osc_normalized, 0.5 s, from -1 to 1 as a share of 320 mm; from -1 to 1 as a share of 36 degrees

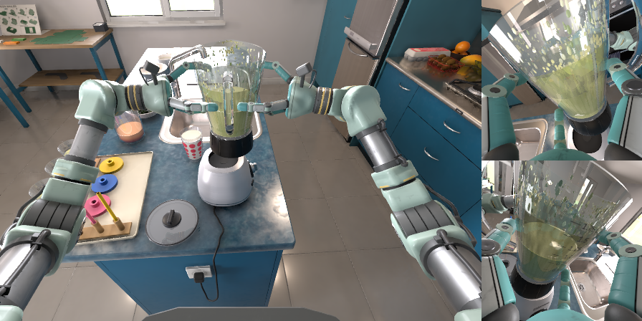R 630 -25 379, 26 97 -2, 96 -26 -11, 123, tips 0 -80 144, 50 44 145, -49 37 146. L 633 77 377, 20 -98 -5, -97 -21 10, 121, tips 0 80 145, 46 -44 146, -50 -36 146. Base. Head 0 43. Camera 114 0 643, 73 0 -69, 0 -100 0

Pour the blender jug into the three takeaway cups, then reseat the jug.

[0.058, 0.055, -0.051, -0.005, 0.007, 0.003, -0.51, 0.000, 0.000, 0.000, 0.000, 0.000, 0.000, 0.000, 0.000, 0.000, 0.056, 0.056, -0.050, -0.007, 0.012, 0.008, -0.49, 0.000, 0.000, 0.000, 0.000, 0.000, 0.000, 0.000, 0.000, 0.000, 0.000, 0.000, 0.000, 0.000, 0.000]
